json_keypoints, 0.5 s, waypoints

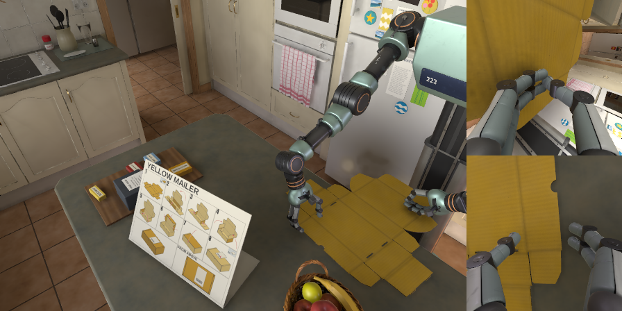R 617 -88 42, -12 38 -92, 99 -5 -15, 72, tips 0 -45 146, 12 44 147, -12 44 147. L 260 55 31, 0 -77 -64, 0 -64 77, 0, tips 0 5 145, 12 -3 146, -12 -3 146. Base. Camera 1219 407 942, -41 -66 -63, -83 56 -4
{"right": {"points": [631.6, -133.1, 151.8, 571.6, -85.5, 48.6, 662.7, -90.0, 34.8], "thumb": [0.0, -45.1, 146.0], "index": [11.5, 44.3, 146.7], "middle": [-11.5, 44.3, 146.7]}, "left": {"points": [260.6, 147.7, 107.8, 260.5, 49.0, 38.8, 260.5, 61.8, 23.4], "thumb": [0.0, 5.2, 144.9], "index": [11.5, -3.0, 146.0], "middle": [-11.5, -3.0, 146.0]}, "base": [0.0, 0.0, 0.000]}

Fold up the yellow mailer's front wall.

{"right": {"points": [632.6, -132.7, 151.6, 572.5, -85.1, 48.3, 663.7, -89.6, 34.5], "thumb": [0.0, -45.4, 146.0], "index": [11.5, 44.6, 146.7], "middle": [-11.5, 44.6, 146.7]}, "left": {"points": [261.2, 148.0, 79.7, 261.0, 49.8, 9.9, 261.1, 62.7, -5.4], "thumb": [0.0, 3.4, 144.3], "index": [11.5, -1.8, 145.5], "middle": [-11.5, -1.8, 145.5]}, "base": [0.1, -0.1, 0.000]}
